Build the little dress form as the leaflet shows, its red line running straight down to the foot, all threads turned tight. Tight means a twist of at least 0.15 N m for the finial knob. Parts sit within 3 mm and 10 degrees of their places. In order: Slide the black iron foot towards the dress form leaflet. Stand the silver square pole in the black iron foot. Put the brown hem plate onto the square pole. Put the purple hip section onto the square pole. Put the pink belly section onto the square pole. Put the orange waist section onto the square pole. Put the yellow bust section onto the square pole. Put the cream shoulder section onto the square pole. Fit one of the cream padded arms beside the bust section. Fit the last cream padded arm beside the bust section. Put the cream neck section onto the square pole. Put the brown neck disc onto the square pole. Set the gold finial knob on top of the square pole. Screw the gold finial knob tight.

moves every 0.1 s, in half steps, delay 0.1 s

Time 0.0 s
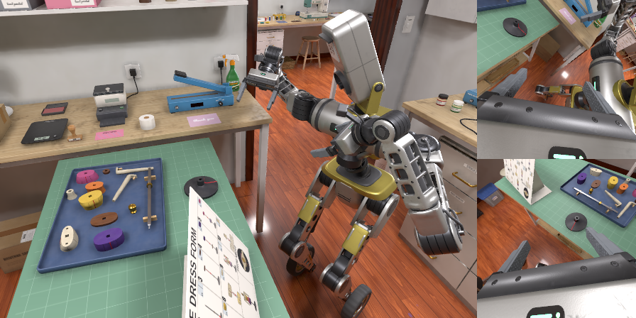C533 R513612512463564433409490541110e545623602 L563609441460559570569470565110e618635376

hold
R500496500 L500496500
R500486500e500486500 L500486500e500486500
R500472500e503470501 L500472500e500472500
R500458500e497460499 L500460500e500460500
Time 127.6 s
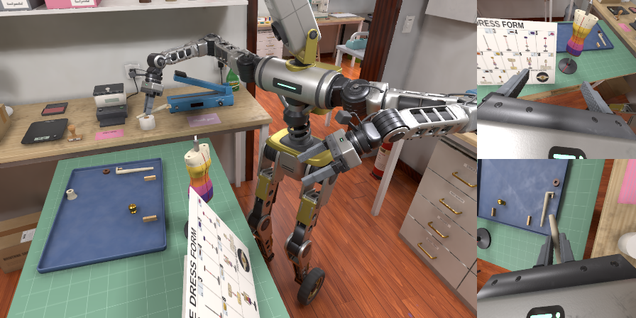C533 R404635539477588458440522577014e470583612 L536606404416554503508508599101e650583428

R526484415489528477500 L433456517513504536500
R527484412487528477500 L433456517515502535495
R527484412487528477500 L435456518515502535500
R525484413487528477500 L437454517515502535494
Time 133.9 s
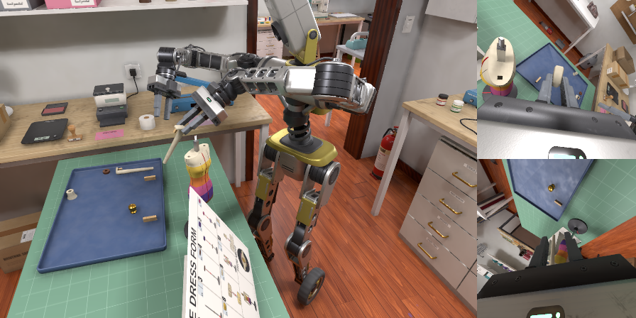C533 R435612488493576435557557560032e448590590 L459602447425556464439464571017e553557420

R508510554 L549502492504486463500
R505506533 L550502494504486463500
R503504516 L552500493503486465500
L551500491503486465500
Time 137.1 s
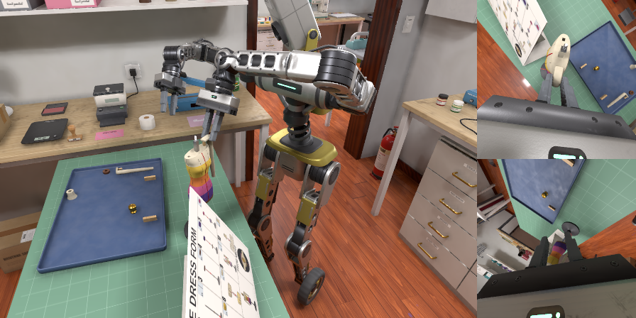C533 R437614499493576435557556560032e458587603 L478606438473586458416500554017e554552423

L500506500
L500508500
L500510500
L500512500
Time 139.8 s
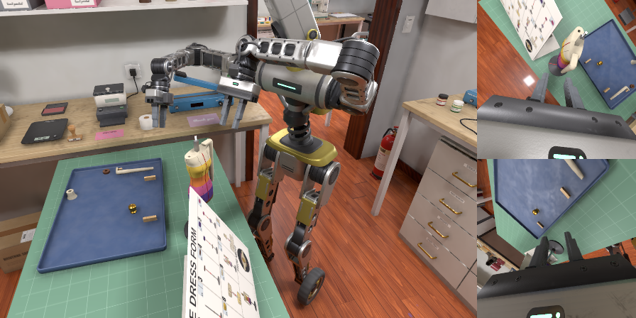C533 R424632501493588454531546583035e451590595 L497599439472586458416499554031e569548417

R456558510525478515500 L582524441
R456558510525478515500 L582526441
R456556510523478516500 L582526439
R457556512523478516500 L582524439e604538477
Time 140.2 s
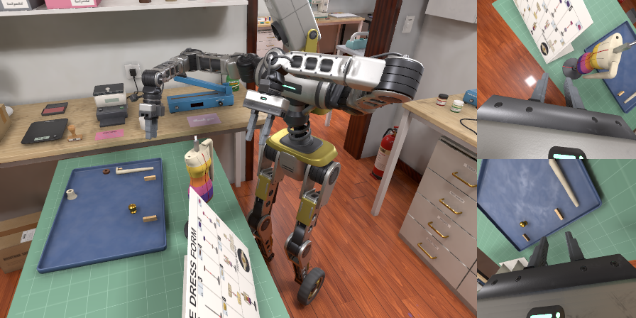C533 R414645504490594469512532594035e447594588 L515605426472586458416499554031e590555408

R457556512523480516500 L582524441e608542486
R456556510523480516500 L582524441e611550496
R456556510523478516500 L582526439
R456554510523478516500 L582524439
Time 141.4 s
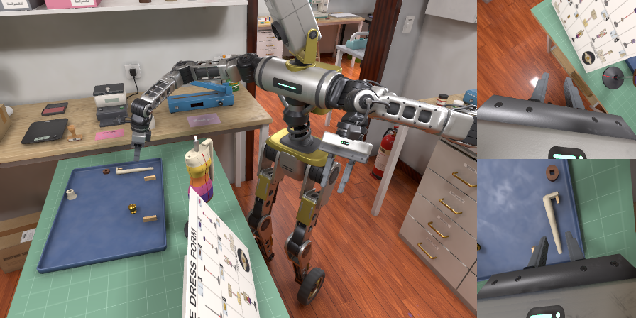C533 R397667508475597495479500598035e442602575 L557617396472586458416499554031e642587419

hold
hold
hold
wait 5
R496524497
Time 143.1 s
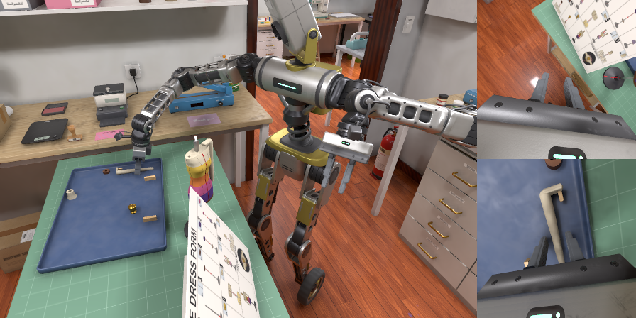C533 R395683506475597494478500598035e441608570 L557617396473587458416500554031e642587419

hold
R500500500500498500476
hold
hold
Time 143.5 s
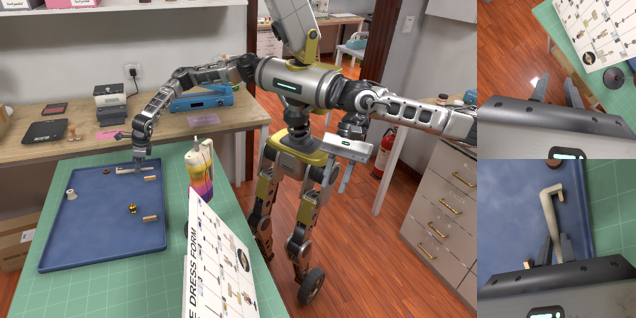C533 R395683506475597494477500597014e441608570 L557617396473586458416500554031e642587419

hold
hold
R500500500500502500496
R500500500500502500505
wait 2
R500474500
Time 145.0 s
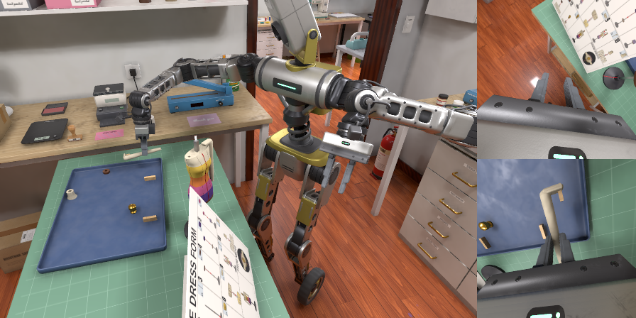C533 R409660505498599485479514597014e442600577 L557617396473587458416500554031e642587419

R570462493486500462500
R565462493488500461500
R564464494489500463500
R563464492489500463500
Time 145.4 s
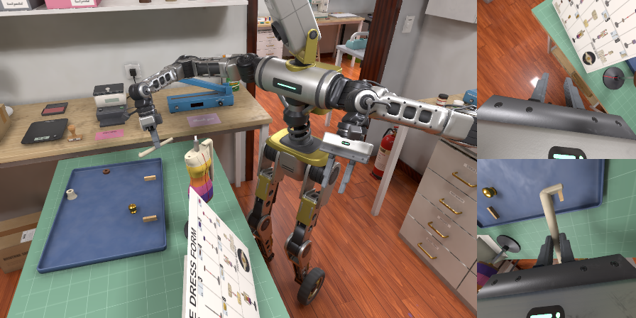C533 R424651503525594476484529595014e443598580 L557617396473586458416500554031e642587419

R563462492489500463500
R559462494491502462500
R556464493491502462500
R554466492491500462500
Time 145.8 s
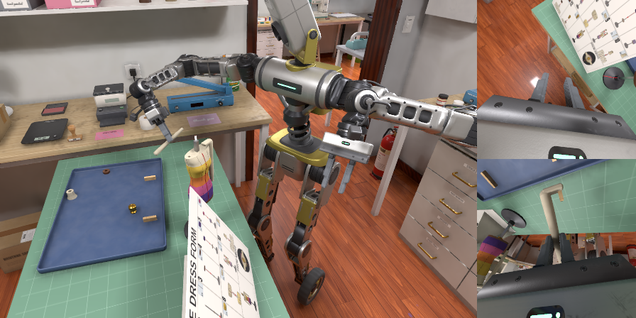C533 R439642502552579468496540592014e445598583 L557617396473586458416500554031e642587419

R552466493493500461500
R549468492493502461500
R545470492493502461500
R542470491494502461500
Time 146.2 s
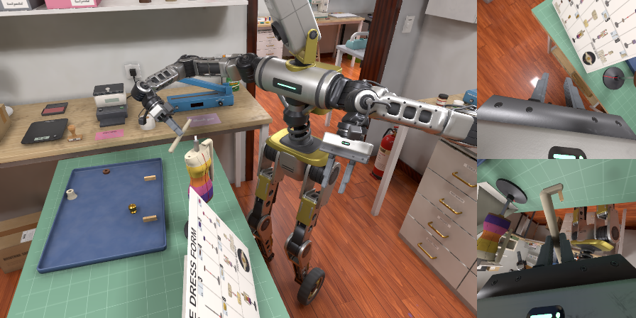C533 R450635500572559463509544589014e445599583 L557617396473586458416500554031e642587419

R540470490495500462500
R536472492495500462500
R534474493497500461500
R531476492499502461500e497504493
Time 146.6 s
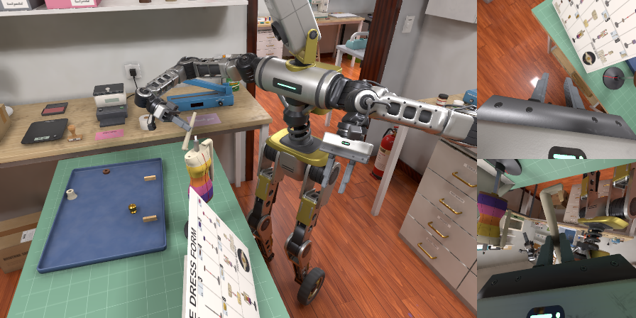C533 R457629498584538461521544588014e445601583 L557617396473586458416500554031e642587419

R531476490497502461500e500508496
R528474489497502461500e499512494
R527478492499500461500
R524478491500500462500
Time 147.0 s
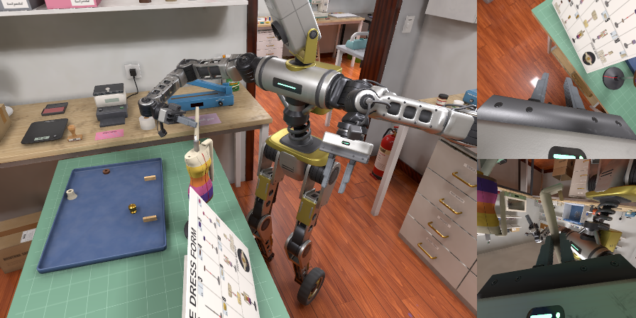C533 R465623496591508460535536587014e445604581 L557617396473587458416500554031e642587419

R523478489500500462500
R522478490499500461500
R519480489499500461500
R517482490500500462500
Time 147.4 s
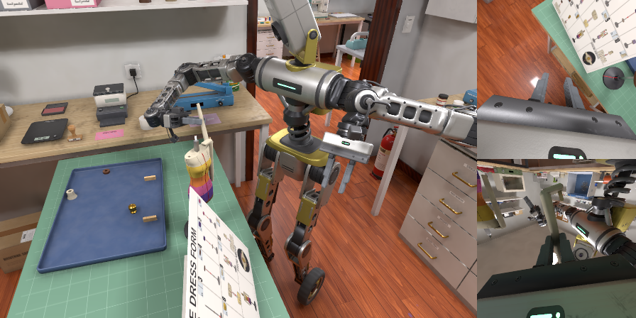C533 R469619494590484460543526587014e445607580 L557617396473586458416500554031e642587419

R515482490500498462500
R515484489502498462500
R512484488502498462500
R510484489500498462500
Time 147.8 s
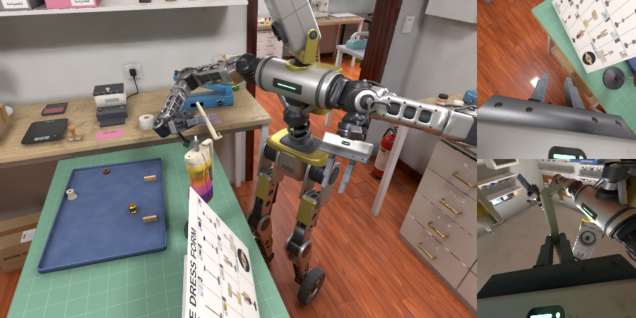C533 R473615491581456461548510587014e446613578 L557617396473586458416500554031e642587419

R508486489500498462500
R507488488501498460500
R505490487501498460500
R503490488500498462500
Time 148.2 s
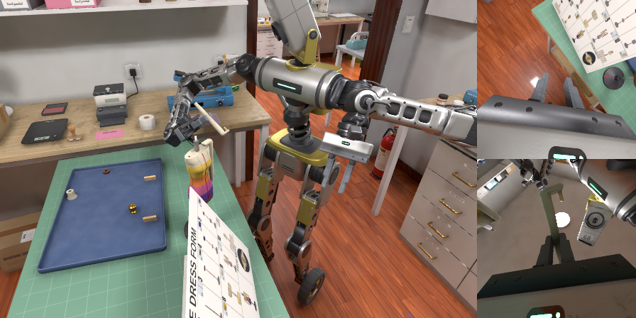C533 R475612489565435462547496588014e447619575 L557617396473586458416500554031e642587419

R503490488500498462500 L496498502
R502492486500498462500 L478492506503496501500
R499496485500496462500 L455484513504490503500
R496496487500496462500 L433478523505486506500e435442460
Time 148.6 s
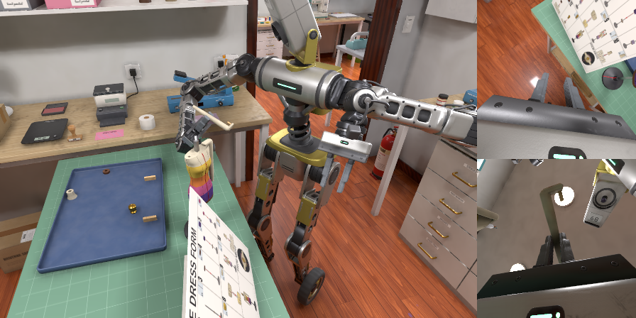C533 R475610486545419463543483589014e449626571 L554616397473587458415498552031e637583415

R494498487500496462500 L419472530508484507503
R493498486499496461500 L413468535509482509500
R492502484499496461500 L408472539511482508500
R490504483497496461500 L410474543511480508500
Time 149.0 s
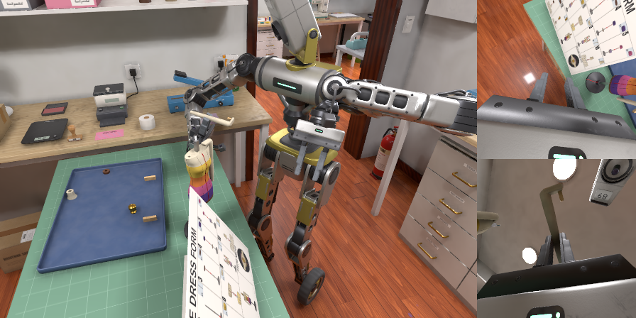C533 R474609483520409464533472590014e453633568 L536610403473588460409491540034e617569407

R486504485498496463500 L412474549509480509500e399444493
R483506484498498463500 L414474552509480509500e402448503
R483508484495498462500 L414474557509482509500e401456510
R483510484494496461500 L416478560509482509500e403462515
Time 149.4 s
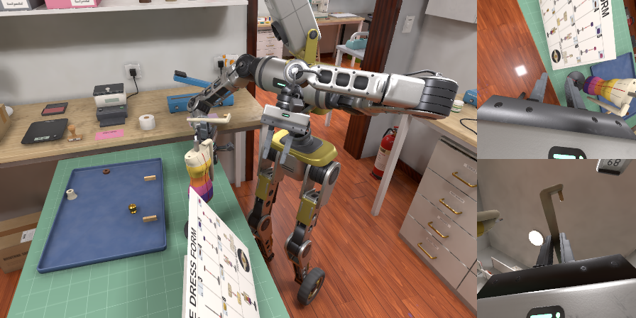C533 R471611479495406467522466591014e458640563 L517604414474589462405483525034e595558407

R482510482495496462500 L418482561509480509503e406466521
R481512483495496462500 L422484564509480509500e409472528
R481514483495496462500 L424484567509482509500e412476533
R480514481495496462500 L425486571509482509500e415478541
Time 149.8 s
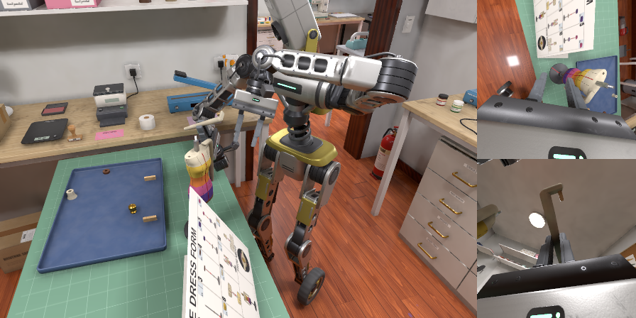C533 R467613475469410470509465593014e463646558 L499600428474590464403476510037e574551413

R478516482494496463500 L429488574509482509500e420482545
R478518482493496461500 L430490576509482509500e421486549
R478518482494498461500 L433490578509482509500e426488553
R478518482495496462500 L435494582509482509500e428492559
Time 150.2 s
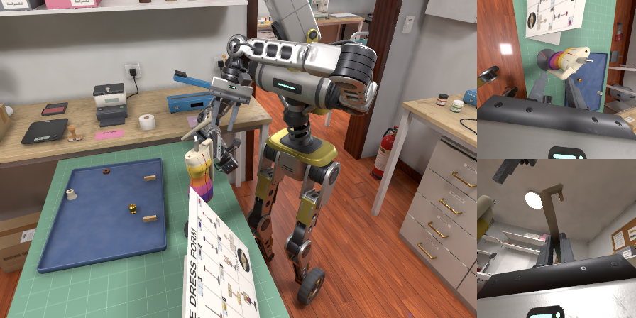C533 R462617471445421473497469595014e469651553 L484597444473590466405470494037e556548424

R478520482494496463500 L439494582509482509500e434496562
R480518481495498467500 L447496574508484507500e445498557
R483516484495498471500 L457498563507488505500e455502550
R488512488497498479500 L471498545505492506500e471502536
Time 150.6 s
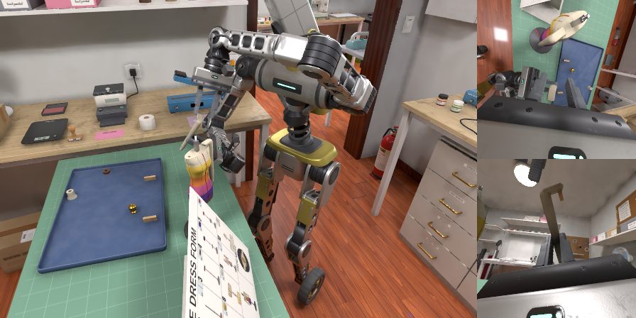C533 R457621467427437474488475596014e473654549 L471596461473591468408465480037e544547437

R492508493498498486500 L482500528e484502521
L493500512501498502500e492500511
hold
L500500500
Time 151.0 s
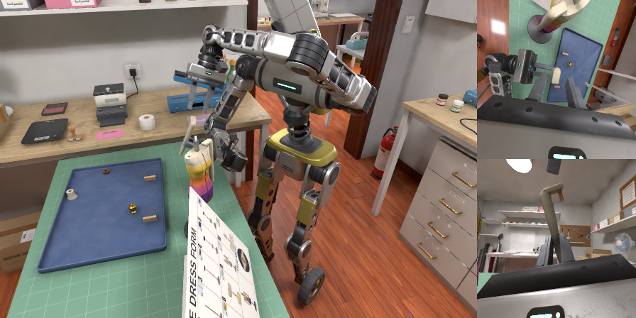C533 R456622466422443474484478596014e474655548 L468596466472591469410464476037e541547440

R500500500
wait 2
R500500500 L493516495
L488532488
L484538485
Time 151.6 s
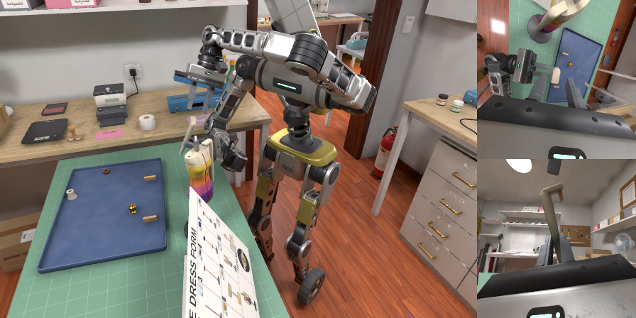C533 R456622466422443474484478596014e474655548 L467597466471591469410464477037e541548440

L487534486501502502500
L489528492
L492522493
hold
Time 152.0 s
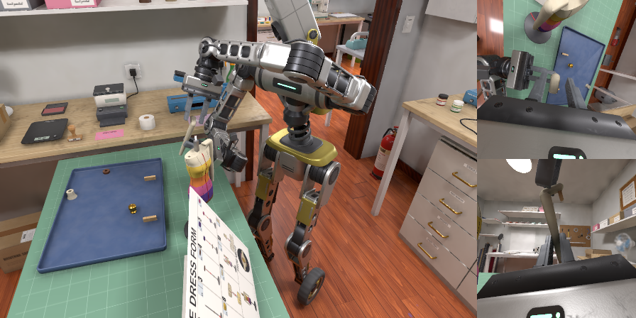C533 R456622466422443474484478596014e474655548 L464605463471591470410463477037e539553438

L499504498
hold
L500500500500500500475
hold
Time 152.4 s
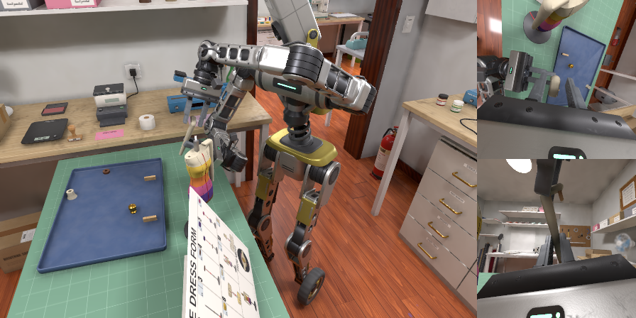C533 R456622466422443474484478596014e474655548 L464606463471591470410463477029e539553438

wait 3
L500500500500500500494
hold
hold
R500500500500500500518
hold
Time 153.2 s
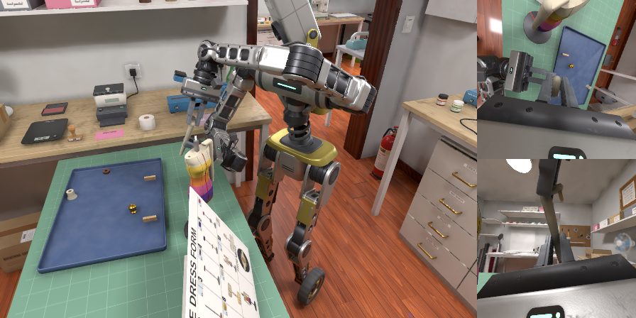C533 R456622466422443474484478596015e474655548 L464606463471591470410463477017e539553438

hold
hold
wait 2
R519514507
R536526516e514508507 L499498498
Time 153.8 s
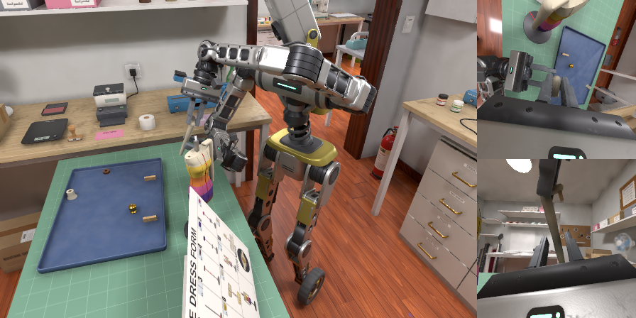C533 R456623466422443474485478596032e475655548 L464606463471591470410463477017e539553438

R542530537e512508525 L498498486496506497500
R533524560 L492496470493514495500
R509508569 L487496455489522490500
R487492566 L484494443488528488500e504502489
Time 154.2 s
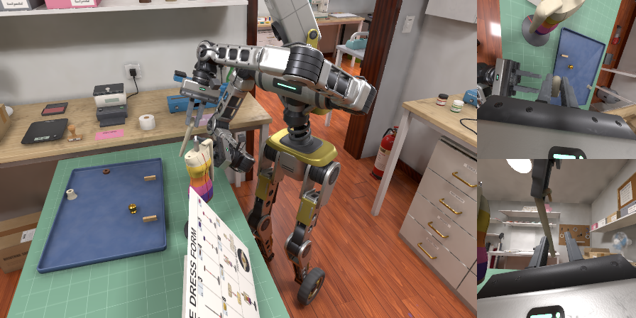C533 R464628475422443474484478596032e476655557 L463606458471590469407466485017e539554436

R484488550 L483496437487530486500
R489490532 L485496436485530487500
L483496437485530487500
R497498504 L483492437485530487500
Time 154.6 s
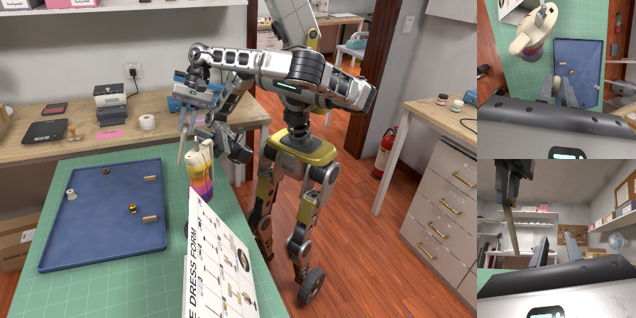C533 R461626485422443474484478596032e474652565 L459605445473590465404475510017e540556434

L483494437485530487500
R500500500 L483494437485532487500
L483494437485532487500
L484494439485530487500
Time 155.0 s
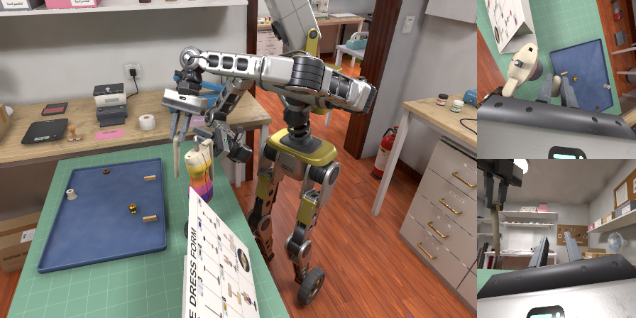C533 R461626485422443474484478596032e474652565 L456604433474589462406485531017e539558432

L485494445486528489500e496506502
L485494454489524490500e495504504
L489494468492516493500e497504504
L494498478494510496500
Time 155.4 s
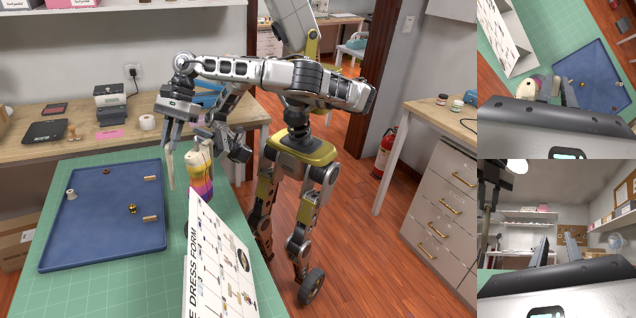C533 R461626485422443474484478596032e474653564 L452602420474587459414498552017e538560432

L497500490
hold
L500500500
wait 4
L518502491500502500500
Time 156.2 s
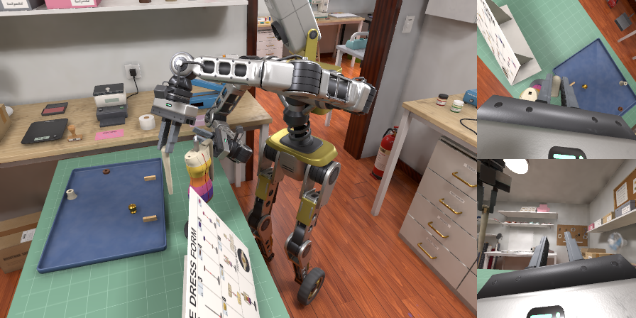C533 R461626485422443474484478596032e474653564 L452602418473587458416500554017e538560432

L534502484
L544502477
L545502478502500499500
L536506492
